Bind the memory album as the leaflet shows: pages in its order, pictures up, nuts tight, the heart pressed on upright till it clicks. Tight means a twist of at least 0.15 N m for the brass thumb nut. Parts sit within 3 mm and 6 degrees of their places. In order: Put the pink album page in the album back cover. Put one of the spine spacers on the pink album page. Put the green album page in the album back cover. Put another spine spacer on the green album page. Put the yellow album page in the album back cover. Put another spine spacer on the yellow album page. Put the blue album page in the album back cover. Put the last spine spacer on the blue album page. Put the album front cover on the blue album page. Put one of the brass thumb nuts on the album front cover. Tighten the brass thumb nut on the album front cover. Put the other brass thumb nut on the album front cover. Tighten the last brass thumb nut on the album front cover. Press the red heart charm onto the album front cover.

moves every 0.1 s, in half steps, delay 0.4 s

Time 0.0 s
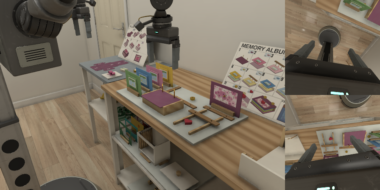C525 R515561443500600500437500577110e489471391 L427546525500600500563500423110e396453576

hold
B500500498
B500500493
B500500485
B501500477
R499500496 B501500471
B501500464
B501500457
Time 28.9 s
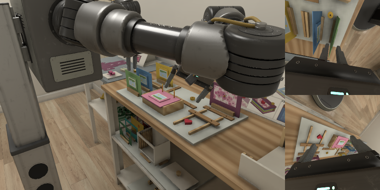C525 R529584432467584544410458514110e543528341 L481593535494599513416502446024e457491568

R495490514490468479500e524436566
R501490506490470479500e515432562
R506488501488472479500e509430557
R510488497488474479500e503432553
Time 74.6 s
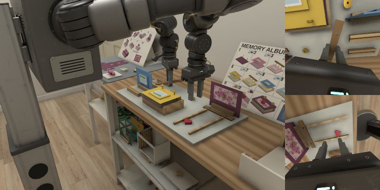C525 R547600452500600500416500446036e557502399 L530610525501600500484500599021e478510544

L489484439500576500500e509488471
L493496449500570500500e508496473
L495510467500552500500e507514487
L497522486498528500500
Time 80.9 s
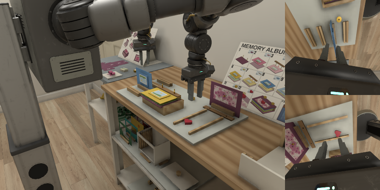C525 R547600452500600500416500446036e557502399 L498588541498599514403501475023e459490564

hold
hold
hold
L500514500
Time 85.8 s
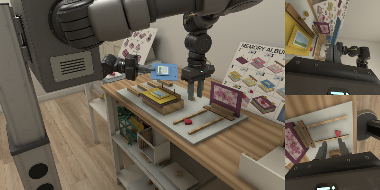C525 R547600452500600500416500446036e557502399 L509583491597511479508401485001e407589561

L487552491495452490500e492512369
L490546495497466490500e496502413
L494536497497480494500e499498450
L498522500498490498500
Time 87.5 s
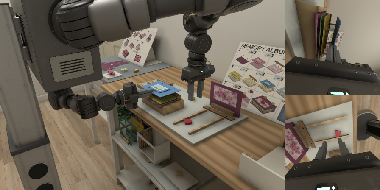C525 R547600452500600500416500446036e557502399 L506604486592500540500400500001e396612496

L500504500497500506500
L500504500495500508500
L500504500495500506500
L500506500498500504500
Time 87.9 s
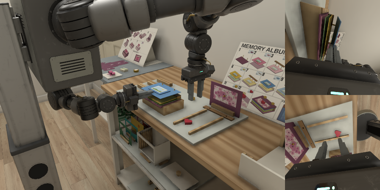C525 R547600452500600500416500446036e557502399 L506606486591501540501400501001e396612496

hold
L500502500498500502500
hold
hold
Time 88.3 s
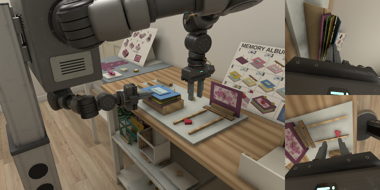C525 R547600452500600500416500446036e557502399 L506607486591507540505400504001e396612495

hold
L500500500500500500510
L500500500500500500507
hold
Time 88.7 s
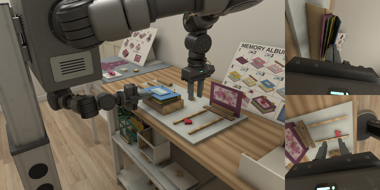C525 R547600452500600500416500446036e557502399 L506608486591508540507400505001e396612495

hold
L496500498
L488500495
L481500490
L477500486
L477492486
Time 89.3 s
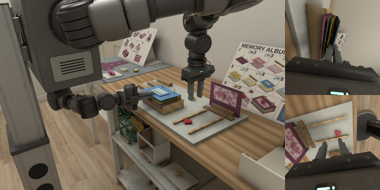C525 R547600452500600500416500446036e557502399 L506608486591508540507400505006e396612495

L479482486e476498480
L480474494510512505530e467500509
L480472504527532512500
L474474518540550520500
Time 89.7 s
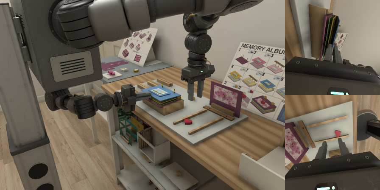C525 R547600452500600500416500446036e557502399 L503608484591508540507400505006e393612494

L469478531546558522500
L468482539548560524500
L472486544550560525500
L476488544548558524500e528404721
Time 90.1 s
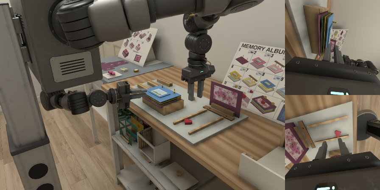C525 R547600451500600500416500446036e557502399 L498603482595509531511401495018e387612498

L478492546544554522500e547370717
L482496545538548520500e553352690
L486498543534542519500
L489498537531538517500
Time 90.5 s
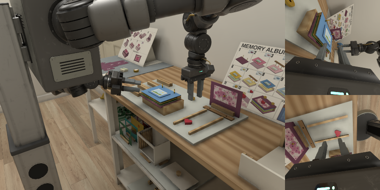C525 R547600452500600500416500446036e557502399 L492599490597522494517412455036e383605536

L491500537529536517500
R505502509500482500464 L492502539530536519500
R514508527500450500500e497498528 L494502544532540519500
R524514548500426500500e493496552 L497502552538546522500
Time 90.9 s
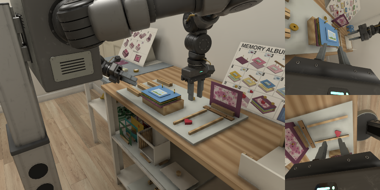C525 R547600452500600500416500446036e557502399 L488598499586541471507432427036e393577575

R532518567500416500500 L499502560544552526500
R535520575500414500500 L504500565548554526500
R537522576500412500500 L508500567548556528500
R537524576502414500500 L512500567550556529500
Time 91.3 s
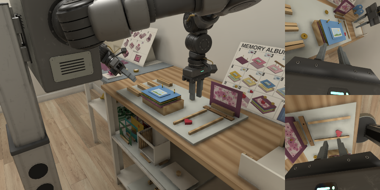C525 R548600454500600500426500433023e557502402 L486597507571558460492450414036e403549590

R536526573502418500500 L516500566550556527500e599412471
R532528565502422498500e478528566 L521502560548556526500e606422457
R527528555502426498500e481540553 L523502554546552524500e603436449
R519532538500440498500e484538541 L522504546544550522500e602448439
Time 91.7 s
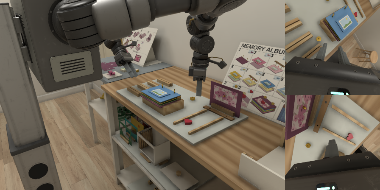C525 R555605470499600499480499402000e554503418 L486598520543581461463476410036e417526593

R508534519500462498500e490534525 L517508536540546522500
R503528506500480498500e499526510 L512508523531536517500
L505504510517516508500
L502500504506504503500
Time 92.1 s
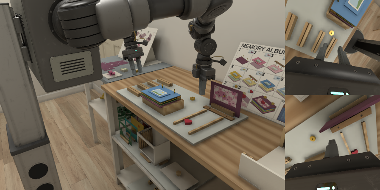C525 R562611484499600500538500407000e549509432 L489598533514597480431495428036e437510585

hold
hold
hold
hold
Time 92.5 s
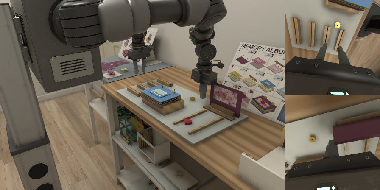C525 R564616486500600499554500416000e548515436 L492600538500600500415500447036e451505576

R500500498 L502500496
R500500498
hold
hold
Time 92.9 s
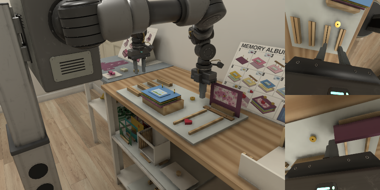C525 R563616487500600499554499416000e548515436 L492600538500600500415500447036e452504576

R498518500502500502500
R498534502
R498540500
R500532500
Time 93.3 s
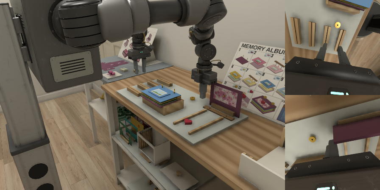C525 R564616486500600500554499416000e548515435 L492600538500600500415500447036e452504575

R500524500
R500518500
R498512500
R500508500
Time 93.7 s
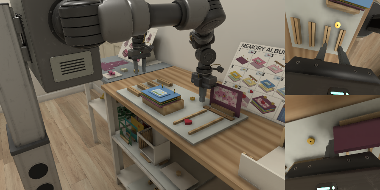C525 R563622486499600500554501416000e548519436 L492600538500600500415500447036e452504575

hold
hold
hold
hold
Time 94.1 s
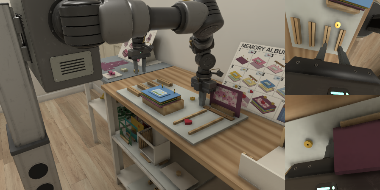C525 R563626486499600500554501416000e547522437 L492600538500600500415500447036e452504575

hold
R498498500
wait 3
R500500498
R503500494
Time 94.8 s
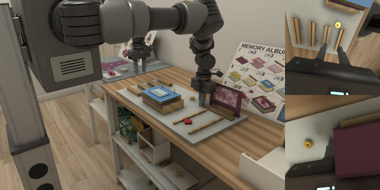C525 R563626486499600500554501416000e547523437 L492600538500600500415500447036e452504575

R505500490
R507500489
R507500491
R507500491
R507500491
R505500490
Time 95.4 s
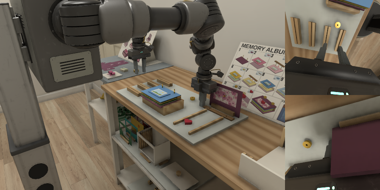C525 R564626485499600500554501416000e548522436 L492600538500600500415500447036e452504575

R505500488
R507500489
R507500491
R505500490
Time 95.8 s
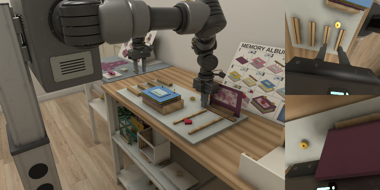C525 R565627483499600500554501416000e549522434 L492600538500600500415500447036e452504575

R505500490
R507500491
R507500491
R505500488
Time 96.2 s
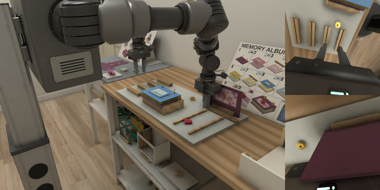C525 R567627481499600500554501416000e549522433 L492600538500600500415500447036e452504575

R503500492
hold
hold
R500492502
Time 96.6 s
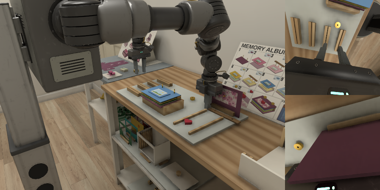C525 R568627479499600500554501416000e550522431 L492600538500600500415500447036e452504575

R498484504
R498474502
R498468498500496498532
R493460489504476498500
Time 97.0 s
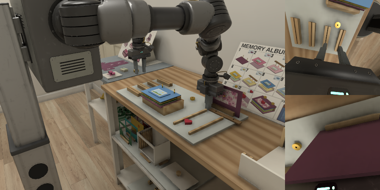C525 R568627478499600500554501416000e551522430 L492600538500600500415500447036e452504575

R486458475508450499500
R490458453510430499500e525456420
R500462438512420497500e525466404
R517468427512416497500e522480394
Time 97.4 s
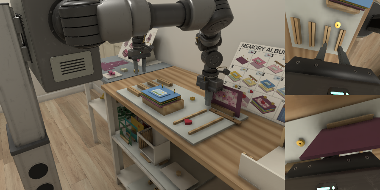C525 R568621478500600501557501418000e551518429 L492600538500600500415500447036e452504575

R535474425512418499500e515488399
R553480426512420499500e510502407
R564488432512424497500e504512428
R568498440510432499500e502516454
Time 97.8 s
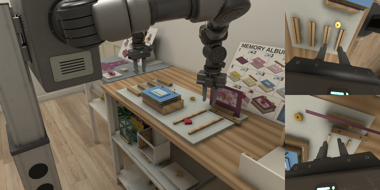C525 R567612468500600509591504458032e556509414 L492600538500600500415500447036e452504575

R569504450508438499500e502520478
R562514463508444497500e502524496
R547526474506454497500
R525532488504468498500
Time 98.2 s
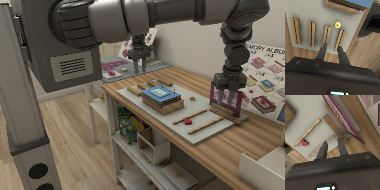C525 R579609452494598516599504515032e558509394 L492600538500600500415500447036e452504575

R508530501502482498500
R500520502
R500506502
hold
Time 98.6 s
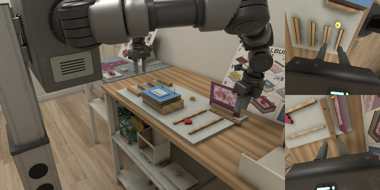C525 R591612445488598518586501550032e559513392 L492600538500600500415500447036e452505575

hold
R498516502
R495532506
R493538507
R495534508
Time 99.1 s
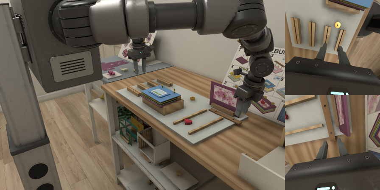C525 R591616446488598518584500555032e559516395 L492600538500600500415500447036e452504575

R495528506
R496520504
R498510502
R500504502
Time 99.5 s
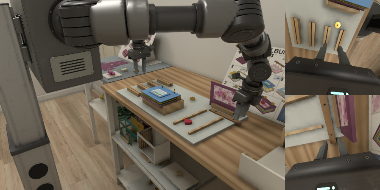C525 R590621447488598518584500555032e559520397 L492600538500600500415500447036e452504575

hold
R500500500500500500468
R500500500
hold
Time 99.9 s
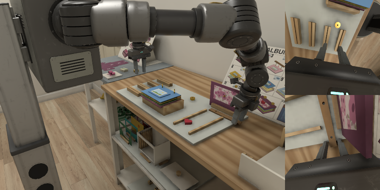C525 R589626447488598518584500555032e558523398 L492600538500600500415500447036e452504575

hold
hold
hold
R500484500
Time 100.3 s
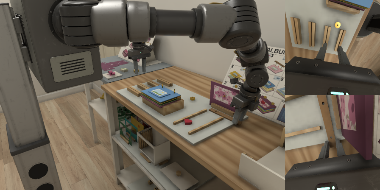C525 R589626447488598518584500555021e558523398 L492600538500600500415500447036e452504575

R498468500
R491452505
R481448510
R464446525
R444450539
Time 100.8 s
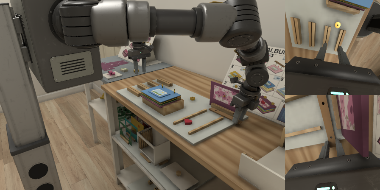C525 R589624447488598518584500555021e558523398 L492600538500600500415500447036e452505575

R427454550
R414454559
R406456566
R399458569
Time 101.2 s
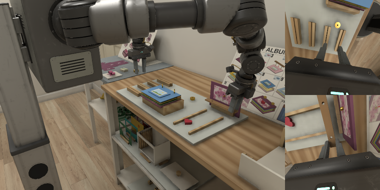C525 R584613451488598518584500555021e559515395 L492600538500600500415500447036e452505575

R399464569
R400468567500502502500
R408476564e491484557
R417482557
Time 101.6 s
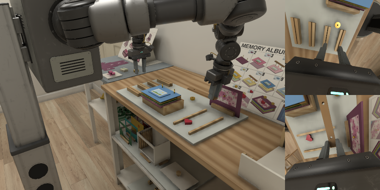C525 R565604464489598518584500555021e558509397 L492600538500600500415500447036e452505575

R427494548
R442506539
R464520525
R483528511
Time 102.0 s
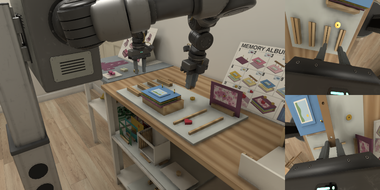C525 R544598478488598518584500554021e557505407 L492600538500600500415500447036e452504575

R496520502
hold
R500500500
hold
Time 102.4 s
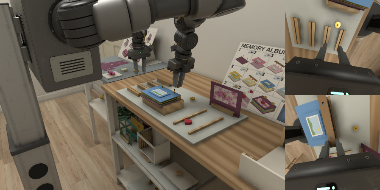C525 R534600485488598518584500554021e555506417 L492600538500600500415500447036e452504575

R500500500
hold
hold
hold
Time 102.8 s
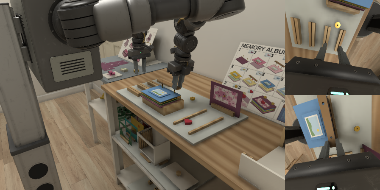C525 R533601485488598518584500554021e555508418 L492600538500600500415500447036e452504575

R500502500
R500504500502500498500
R500506500
R500508500
R500508500
R500508500
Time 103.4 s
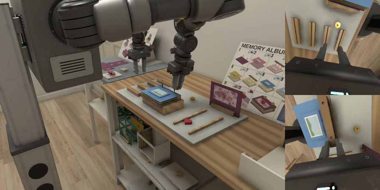C525 R534602485488598518584500554021e555509418 L492600538500600500415500447036e452504575

R500510500
R500510500
R500510500
R500510500
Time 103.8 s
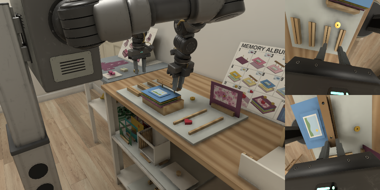C525 R534603485489598519584499554021e555510418 L492600538500600500415500447036e452504575

R500510500
R500508500
R500508498
R500510498
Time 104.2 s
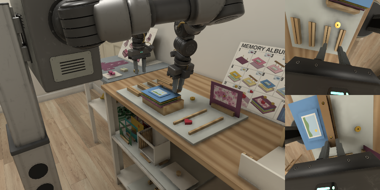C525 R534605485489597519584499554021e555511418 L492600538500600500415500447036e452504575

hold
R500504500
hold
hold
